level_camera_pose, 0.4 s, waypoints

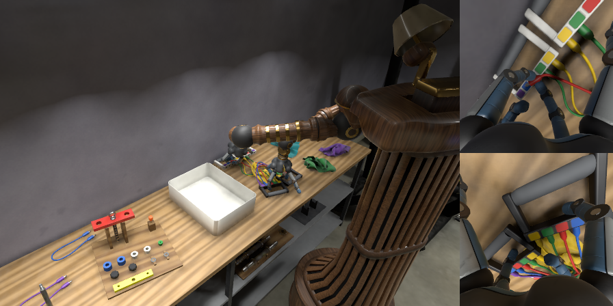R 355 1151 1482, 0 100 0, -70 0 71, 163, tips 0 -148 155, 80 0 179, 0 34 132, -80 0 179. L 79 1129 1661, -17 94 30, 82 -3 57, 163, tips 0 148 155, 17 2 179, 0 -34 132, -10 -1 176. Base. Camera 1170, 3 54 84, 100 -5 0
R589788620500600500430500571163t500500500i500500500m500500500r500500500 L520782665483594530582497557163t500500500i500500500m500500500r500500500 B500500500

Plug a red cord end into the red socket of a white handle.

R589788621500600500430500571163 L520784665482594530582497557163i484498491m500501500r511501493
